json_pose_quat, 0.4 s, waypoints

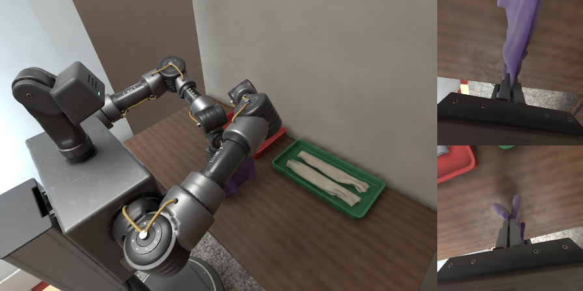R 579 -26 1042, -10 0 -99, -7 -100 1, 2. L 427 -16 1014, -1 0 -100, -8 -100 0, 3. Base. Camera 54 -508 1755, 45 58 -68, 73 -67 -9
{"right": {"position": [0.579, -0.026, 1.042], "rotation": [0.004, 0.998, -0.037, -0.052], "gripper": 0.002}, "left": {"position": [0.427, -0.016, 1.014], "rotation": [0.001, 0.999, -0.038, -0.005], "gripper": 0.003}, "base": [0.000, 0.000, 0.000]}

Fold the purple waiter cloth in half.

{"right": {"position": [0.587, -0.024, 1.067], "rotation": [0.006, 0.994, -0.089, -0.055], "gripper": 0.000}, "left": {"position": [0.435, 0.003, 1.051], "rotation": [0.002, 0.996, -0.090, -0.027], "gripper": 0.000}}
